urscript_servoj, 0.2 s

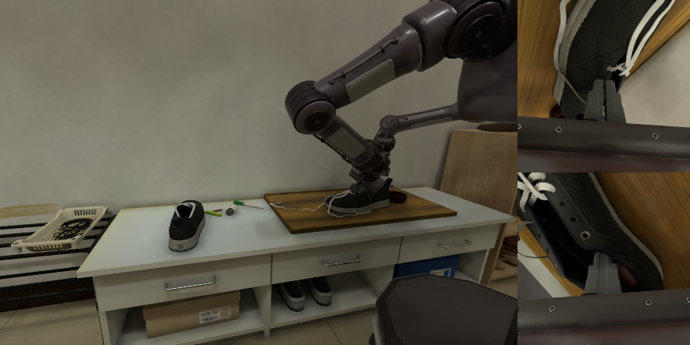R joints 61 12 -84 59 -70 -9 -104, 493 1 482, -11 25 -96, 80 -55 -23, 0. L joints 34 54 -89 114 12 -40 18, 443 94 514, 66 -31 -69, 74 46 50, 2. Torso joints 471. Base. Camera -331 704 808, 94 -25 -25, -25 -97 2
servoj([1.0710, 0.2165, -1.4591, 1.0339, -1.2146, -0.1503, -1.8189]) # right
rq_move(255) # right
servoj([0.5953, 0.9471, -1.5606, 1.9856, 0.2021, -0.7059, 0.3109]) # left
rq_move(251) # left
set_torso([0.471])
set_base([0.000, 0.000, 0.0000])

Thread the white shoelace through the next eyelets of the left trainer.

servoj([1.0704, 0.2160, -1.4596, 1.0324, -1.2134, -0.1502, -1.8201]) # right
rq_move(246) # right
servoj([0.5742, 0.9405, -1.5242, 1.9876, 0.1672, -0.7244, 0.5245]) # left
rq_move(248) # left
set_base([0.000, 0.000, -0.0003])
